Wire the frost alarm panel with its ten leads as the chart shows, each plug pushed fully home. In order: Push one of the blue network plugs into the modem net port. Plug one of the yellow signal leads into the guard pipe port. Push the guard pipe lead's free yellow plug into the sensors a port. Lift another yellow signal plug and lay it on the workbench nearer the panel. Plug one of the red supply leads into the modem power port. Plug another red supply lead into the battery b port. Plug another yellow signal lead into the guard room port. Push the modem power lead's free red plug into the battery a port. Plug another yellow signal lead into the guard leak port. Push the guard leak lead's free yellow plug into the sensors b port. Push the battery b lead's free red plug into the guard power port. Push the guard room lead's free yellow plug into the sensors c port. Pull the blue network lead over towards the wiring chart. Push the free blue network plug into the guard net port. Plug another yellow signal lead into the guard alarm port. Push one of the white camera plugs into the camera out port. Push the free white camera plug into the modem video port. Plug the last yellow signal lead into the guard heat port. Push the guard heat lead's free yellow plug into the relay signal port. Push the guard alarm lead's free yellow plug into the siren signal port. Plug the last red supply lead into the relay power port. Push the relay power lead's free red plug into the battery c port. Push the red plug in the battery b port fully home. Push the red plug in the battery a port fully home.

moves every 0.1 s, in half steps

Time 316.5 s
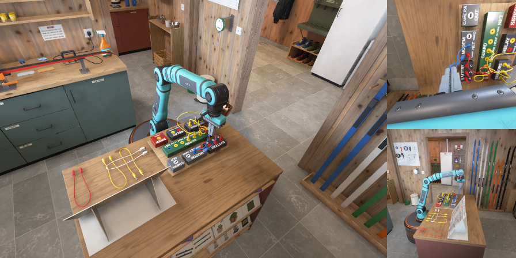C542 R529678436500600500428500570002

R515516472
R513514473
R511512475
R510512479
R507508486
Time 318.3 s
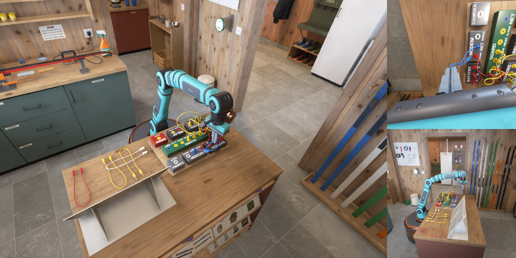C542 R533683429500600500429500571002

R496494503508530490500
R496494503511544485500
R496494503512562479500
R494494501513576475500
R494494499512586469500
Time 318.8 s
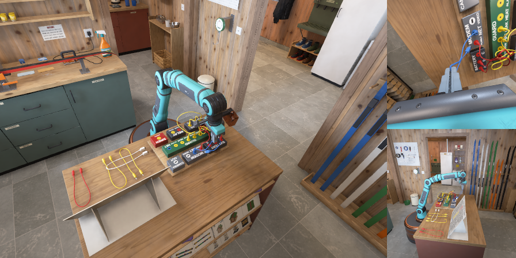C542 R533682429511599505456500590002

R496492499509592465500
R497494496504594462500
R500494492500594461500
R501498487494594460500
R503500485488594462500
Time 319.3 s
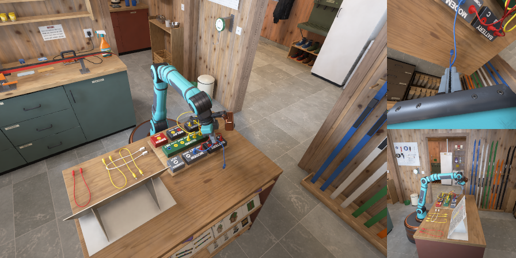C542 R533682427538592490526499596002

R503504483482590465500
R502508481481584469500
R504514479483570477500
R503522477487556484500
R505530474493538495500
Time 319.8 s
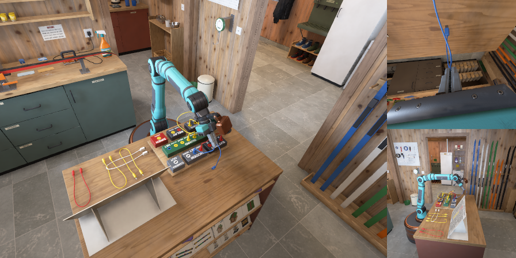C542 R534685423541582460571499570002

R506538472498522502500
R508542472504510507500
R508544472508504507500
R505538476508502507500
R504532481508500507500
